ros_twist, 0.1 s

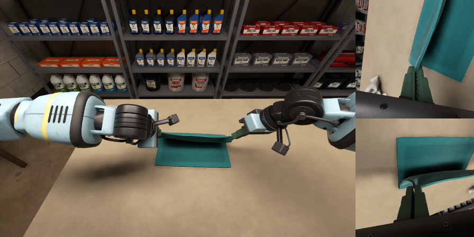R 484 -209 943, 25 39 -89, -26 91 32, 3. L 503 74 935, 53 -14 -84, -84 -1 -54, 3. Base. Head 0 46. Camera 183 0 1338, 70 0 -72, 0 -100 0

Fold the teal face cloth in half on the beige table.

right_twist: {linear: {x: -0.083, y: 0.001, z: -0.063}, angular: {x: 0.00, y: -0.09, z: -0.01}}
right_gripper: {position: 0.005}
left_twist: {linear: {x: -0.074, y: 0.004, z: -0.059}, angular: {x: 0.00, y: -0.14, z: 0.04}}
left_gripper: {position: 0.003}
cmd_vel: {linear: {x: 0.000, y: 0.000}, angular: {z: 0.00}}
head: {pan: 0.00, tilt: 0.00}
